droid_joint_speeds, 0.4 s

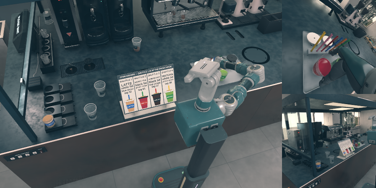R joints 94 66 -120 83 55 -48 77, 595 -468 115, 0 0 -100, 79 -61 0, 96, tips 15 -12 123, 24 104 125, 6 106 126, -10 40 66, -21 39 60. Torso joints 848. Base. Camera -513 498 1438, 61 -19 -77, -30 -95 0

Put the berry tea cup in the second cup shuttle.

[-0.05, -0.02, 0.00, -0.02, -0.03, 0.04, 0.03, 0.00, 0.000, 0.000, 0.000, 0.000, 0.000, 0.000, 0.000, 0.000, 0.000, 0.000, 0.000, 0.000, 0.000, 0.000, 0.000, 0.000, 0.000, 0.000, 0.000]
